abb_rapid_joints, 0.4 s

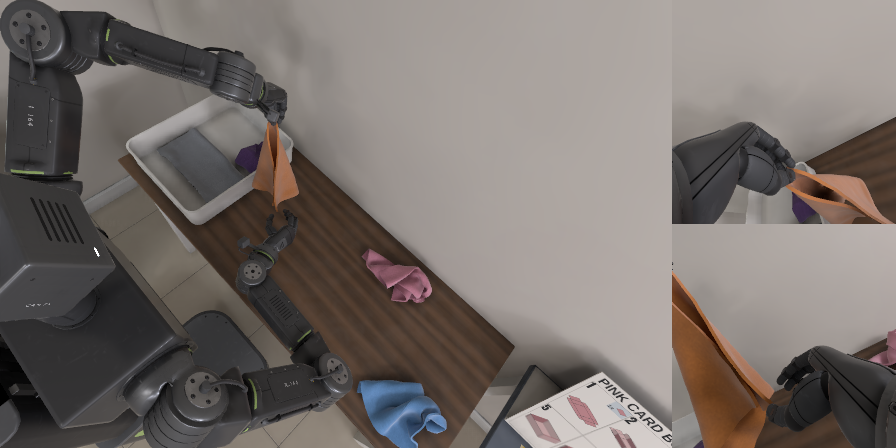R joints 43 30 -85 120 148 68 -26, 472 52 976, 50 80 -33, 87 -48 13, 26, tips 13 21 104, 18 59 105, 4 60 105, -10 61 102, -23 63 92. L joints 138 33 -120 102 92 -73 78, 547 143 1217, 0 0 -100, -97 -25 0, 0, tips 12 -35 103, 19 -47 105, 3 -47 104, -10 -42 102, -23 -44 91. Torso joints 758. Base. Camera 188 -304 1828, 40 24 -89, 70 -70 13
T_ROB_R: MoveAbsJ [43.2,29.9,-85.3,120.4,148.2,67.6,-26.1], vmax, fine, tool0;
T_ROB_R: g_MoveTo 25.9;
T_ROB_R: Set_thumb [13.0,21.4,103.9];
T_ROB_R: Set_index [17.8,59.2,105.1];
T_ROB_R: Set_middle [3.7,60.4,105.0];
T_ROB_R: Set_ring [-10.2,61.0,102.1];
T_ROB_R: Set_little [-23.3,63.3,91.6];
T_ROB_L: MoveAbsJ [138.2,33.2,-120.4,101.7,91.6,-72.7,77.5], vmax, fine, tool0;
T_ROB_L: g_MoveTo 0.0;
T_ROB_L: Set_thumb [12.1,-35.2,103.3];
T_ROB_L: Set_index [18.5,-46.8,105.3];
T_ROB_L: Set_middle [3.1,-47.0,104.2];
T_ROB_L: Set_ring [-10.0,-42.4,102.5];
T_ROB_L: Set_little [-23.1,-43.6,91.3];
Set_torso [758.4];
Set_base [0.0,0.0,0.0];

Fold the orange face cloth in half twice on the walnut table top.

T_ROB_R: MoveAbsJ [43.0,28.6,-85.4,119.4,147.9,68.7,-26.6], vmax, fine, tool0;
T_ROB_R: g_MoveTo 30.2;
T_ROB_R: Set_thumb [13.0,18.0,104.2];
T_ROB_R: Set_index [17.8,60.9,105.1];
T_ROB_R: Set_middle [3.7,60.4,104.9];
T_ROB_R: Set_ring [-10.3,61.6,102.2];
T_ROB_R: Set_little [-23.3,63.2,91.6];
T_ROB_L: g_MoveTo 0.2;
T_ROB_L: Set_thumb [14.5,-45.4,98.9];
T_ROB_L: Set_index [17.3,-38.3,102.2];
T_ROB_L: Set_middle [3.4,-45.7,103.9];
T_ROB_L: Set_little [-23.0,-44.1,91.3];
Set_base [0.0,-0.1,0.0];
